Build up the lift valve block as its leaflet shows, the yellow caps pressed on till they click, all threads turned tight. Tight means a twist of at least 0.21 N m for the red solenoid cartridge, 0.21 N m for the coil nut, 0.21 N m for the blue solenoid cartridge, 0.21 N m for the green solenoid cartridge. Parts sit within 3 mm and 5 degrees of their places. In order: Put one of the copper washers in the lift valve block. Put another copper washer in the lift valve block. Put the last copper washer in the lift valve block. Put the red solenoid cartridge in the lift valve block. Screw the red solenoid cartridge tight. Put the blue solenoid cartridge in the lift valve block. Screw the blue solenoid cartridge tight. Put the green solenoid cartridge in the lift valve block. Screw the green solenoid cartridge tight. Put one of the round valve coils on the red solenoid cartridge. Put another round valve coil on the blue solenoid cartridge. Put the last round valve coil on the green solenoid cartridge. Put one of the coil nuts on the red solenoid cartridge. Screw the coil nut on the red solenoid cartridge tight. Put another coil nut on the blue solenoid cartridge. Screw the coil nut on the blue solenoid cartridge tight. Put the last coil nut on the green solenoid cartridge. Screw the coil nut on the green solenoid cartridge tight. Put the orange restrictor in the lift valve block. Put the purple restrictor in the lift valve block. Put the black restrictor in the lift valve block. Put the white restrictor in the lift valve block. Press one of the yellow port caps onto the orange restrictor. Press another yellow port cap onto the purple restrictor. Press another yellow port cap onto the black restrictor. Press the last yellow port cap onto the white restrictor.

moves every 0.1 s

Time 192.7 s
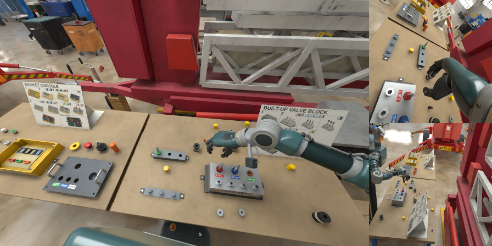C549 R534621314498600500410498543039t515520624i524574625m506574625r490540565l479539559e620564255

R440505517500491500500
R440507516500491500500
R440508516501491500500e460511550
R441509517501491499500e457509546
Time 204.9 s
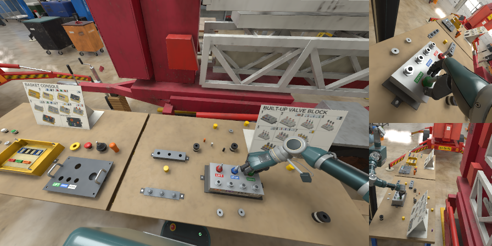C549 R582650302499600497401498485037t515521624i523572625m506573625r490542559l479539555e624569237

R498500499500446499500l500499505
R499500499500446498500r500500504l500501503
R499500499500446498500r500500502l500501503
R499500499500446498500r500500502e486503535
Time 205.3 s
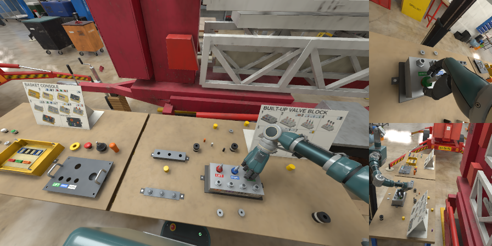C549 R581649301501600498442499418038t515520624i523572625m506573625r490541564l479539559e618573253

R499500499500445498500t500501500i500499500m500499500r500499502
R500500499500445498500t500505500i500495500m500495500
R500500499500447498500r500500501
R500500499501462498500t500504500i500495500m500495500e495495512
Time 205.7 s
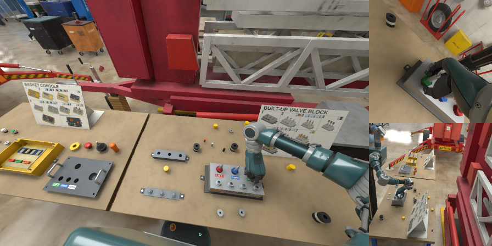C549 R582649301502600499516499401030t515523624i523568625m506568625r490540566l479539560e614573263

R499499499501483499500t500499500i500495500m500495500
Rt500508498i500496499m500497499r500500499l500500499
Rt501519495i499492497m500494497r500500497l500500497
R499500500t503529491i498488496m500491495l501500497
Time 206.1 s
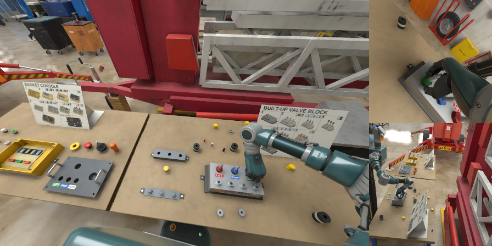C549 R582649301503600500523499403025t514526624i524567625m506563624r490540564l478539558e613572265

Ri498487496r500500497
R499499498500507499500i498485496m500491497r500500497l501501498
R500499499500527500500t504523493r500500497l501500498
R500499500500545500500t505525491r500500497l500500498
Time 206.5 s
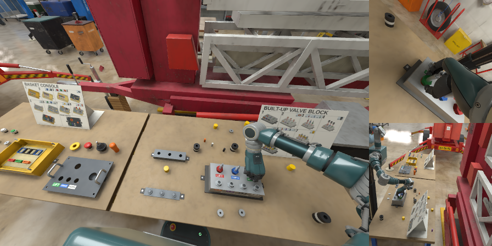C549 R582649301503600499498499400021t513528624i524566625m506561623r490540561l479540555e614572264

R501499500500553500500i498485495r500500497l500500498
R501499499500555501500t506523492i498486495m499493497l500500498
R501499498500555501500t506522493i498487496m499494497r500501498l500501498e514496470
R500499498500555501500
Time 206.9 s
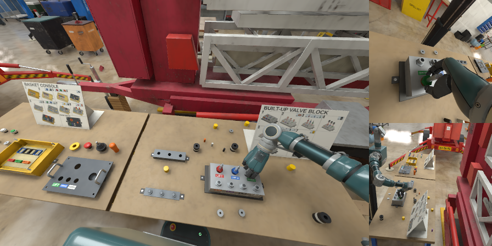C549 R582649302501600497427499432021t513528624i524565625m505561623r490540558l479540552e619572253

R500499497500555501500t507521494i498488497m500495498r500501498l500501499
R500499497500555501500t507520494i498489497m500496499r499501499l500501499
R500499496499555501500t507519494l500501499
R499499496500555501500t507518495i498490497r499501499e509482458
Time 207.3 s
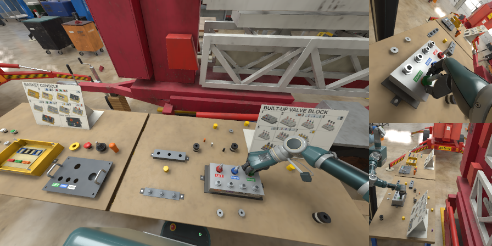C549 R582649302499600497400499505021t513527624i523566625m505561624r490541557l478542551e624569236

R499499496500555501500t507517495m500497498r500502499
R499499495500551501500
R498499495500540501500t507518495m501496498
R497499496500531501500t507520494i499487496m501494498
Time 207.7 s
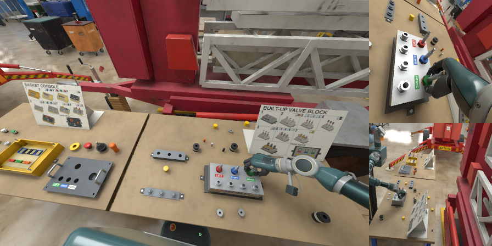C549 R583650302498600499425499566021t514528624i523567625m506562624r490543556l478542551e626562223

R497499496500527501500t508523492i499485495m500492496
R496499496500522501500t506518495i499488497m500494498
R495499497500505500500t501506499i499496499m500498499
R495499497500486500500t499499500i499501500m500501500
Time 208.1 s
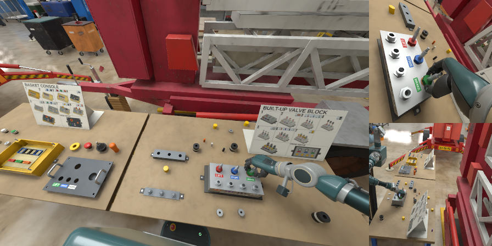C549 R583650302498600499438499578022t514528624i524567626m506563624r490543556l478542551e626560219

R495499498500476500500t500498500i499501500m500501500
R496499498500473500500t500498500i500502500m500501500
R496500499500464500500t500498500i500503500m500502500
R497500499500454499500t500495500i500505500m500506500r500499501l500499501e497516531
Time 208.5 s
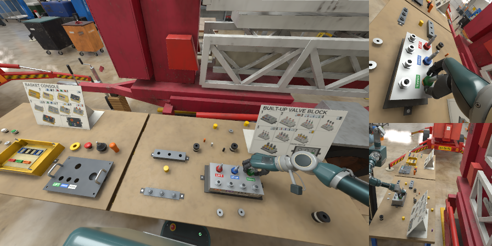C548 R582650302498600498409499541029t513525624i523570626m505567625r490543556l478542551e626563225

R497500499500448499500t501495500m501507500r500499502l500500503
R498499500500446499500m501506500r500498506l501498505e492516544
R498499500500446499500m501503501r500499504l500499503
R499499500500446499500i501500500m500500501r500497504l501498503
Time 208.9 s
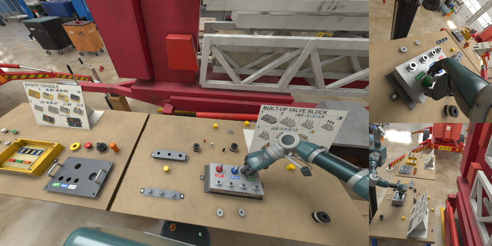C549 R582650302499600498407499463038t514520624i523573626m506573625r490541561l478540556e623570242

R499500500500446498500r500498503l501499503e486509542
R499500500500446498500r500499503l501499503
R499499499500446498500
R499499498500446498500t501501501i500497500m500498500r500501502l500500502e487501529
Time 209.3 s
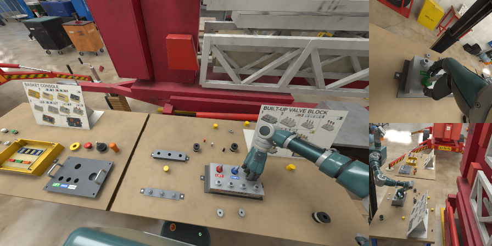C549 R582650301501600498462499408038t514520624i524573626m506572626r490539564l479539559e617573257

R499499499500446498500t501506501i500494500m500494500
R500500500501449498500t500510500i500494500
R500500500501482499500t500506500i500494500m500494500
R499500500500524499500t500502499i500498499m500499499
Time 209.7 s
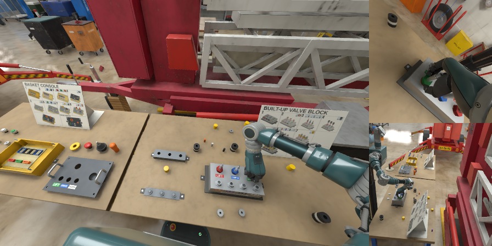C549 R582650301502600499504499400025t515526625i524566626m506566626r490540566l479539560e614573264

R500500499500548500500t501510497i499494498m500496498r500500499l500500499e508500485
R500500500500554500500t503521493i498491497m500492496r500500497l501500497
R500500499500555500500t505529490i498488496m500489495
R500499498500555500500t506527491i498487496m499492497r500500497l501500497
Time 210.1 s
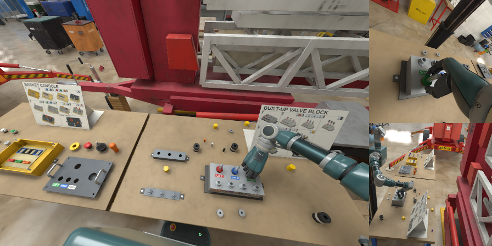C549 R582650302502600497433499426020t512528624i524565625m506562623r490540563l479539557e618573255

R500499497500555501500i498486496m499492497r500500497l501500497e514493464
R499499497500555501500t507527490i498487496r500500497
R499499497500555501500t508525491i498488496m500493497r500500497l500500498
R499499497500555501500t508523493i498490497m500495498r500501497l500500498
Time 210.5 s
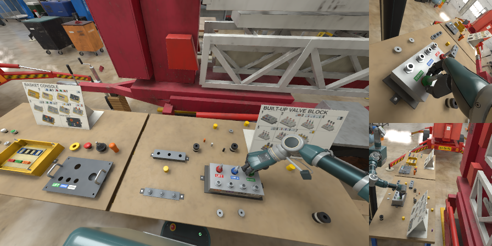C549 R582650302499600497400499497020t512528624i524565625m505561623r490540559l479539554e623569238

R499499496500555500500t508520494l500501498
R499499496500554500500t508518495i499491498m500496499l500501498
R498499496500545501500t508517495r499501499
R498499496501534501500t508516496i499491498m500496499r499501499l500501499
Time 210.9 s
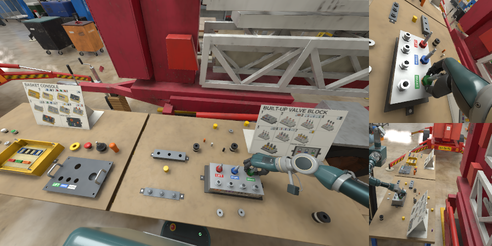C549 R583650302498600498422499563021t513529624i524566626m505562624r490541557l479540552e626563223

R497499497500528501500t508514496m500496498
R496499497500526501500t507512497i499492498m500497499r500501499
R496499497500512500500t502506499i499496499m500499500
R495499497500492500500t499500500i500499500m500501500r500500501
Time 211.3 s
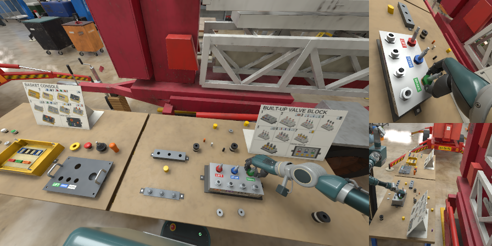C549 R583650302497600499440499580022t514528624i523567626m505563624r490542557l479541552e626560219

R495500498500479500500t499499500i500501500m500501500r500499501
R496500498500475500500t499498500i500501500m500501500
R496499499500469500500t500498500i500502500m500501500e500506517
R496500499500458499500t500497500i500503500m500503500
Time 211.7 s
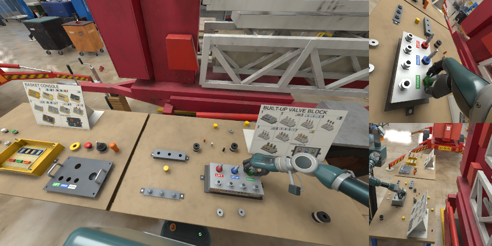C548 R582650302498600498412499548027t513525624i524569626m505566625r490541557l479541552e626562225

R497499500501449499500t501494500i500505500m501507500r500500502l500500502
R497500499500446500500t502495500m501508500l500499503
R498499500500446500500m501505500r500499506l501497504
R499499500500446499500t501499500m501501500l501499505e488513545
